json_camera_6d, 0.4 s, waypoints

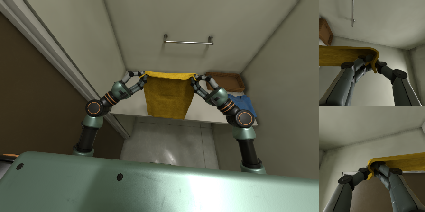R 158 -118 458, -68 -72 15, -31 47 83, 0, tips 0 -6 145, 12 3 147, -12 5 147. L -73 -134 468, 79 -61 9, -31 -51 -80, 0, tips 0 10 146, 12 -5 147, -12 -3 146. Base. Head 5 57. Camera 790, 0 -54 -84
{"right": {"position": [0.158, -0.118, 0.458], "rotation": [0.664, -0.520, 0.537, -0.306, 0.466, 0.830], "gripper": 0.000, "thumb": [0.000, -0.006, 0.145], "index": [0.012, 0.003, 0.147], "middle": [-0.012, 0.005, 0.147]}, "left": {"position": [-0.073, -0.134, 0.468], "rotation": [-0.536, -0.601, 0.593, -0.309, -0.514, -0.800], "gripper": 0.000, "thumb": [0.000, 0.010, 0.146], "index": [0.012, -0.005, 0.147], "middle": [-0.012, -0.003, 0.146]}, "base": [0.000, 0.000, 0.000], "head": [0.087, 0.995]}

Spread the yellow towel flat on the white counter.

{"right": {"position": [0.158, -0.118, 0.458], "rotation": [0.665, -0.520, 0.535, -0.306, 0.463, 0.832], "gripper": 0.000, "thumb": [0.000, 0.024, 0.125], "index": [0.012, -0.021, 0.133], "middle": [-0.012, -0.018, 0.133]}, "left": {"position": [-0.074, -0.134, 0.468], "rotation": [-0.536, -0.604, 0.590, -0.308, -0.510, -0.803], "gripper": 0.000, "thumb": [0.000, -0.022, 0.126], "index": [0.012, 0.021, 0.132], "middle": [-0.012, 0.019, 0.132]}, "base": [0.000, -0.001, 0.000], "head": [0.088, 0.995]}
